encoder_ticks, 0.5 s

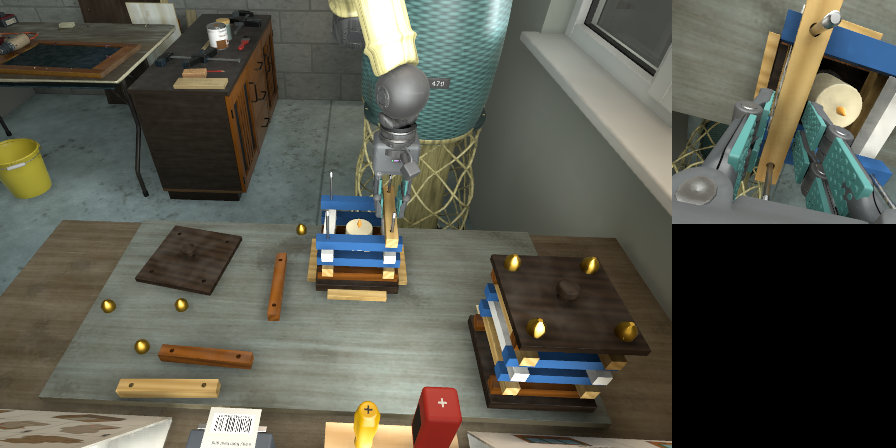R joints 148 7 19 121 -30 -33 34, 613 -112 997, 0 0 -100, 6 -100 0, 29. Torso joints 642. Base. Camera 1261 -151 1514, -74 -8 -67, -11 99 0
3736,2132,2260,3430,1712,1671,2440,29,642,0,0,2048

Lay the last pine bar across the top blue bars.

3790,2205,2297,3396,1691,1544,2335,38,641,0,0,2048
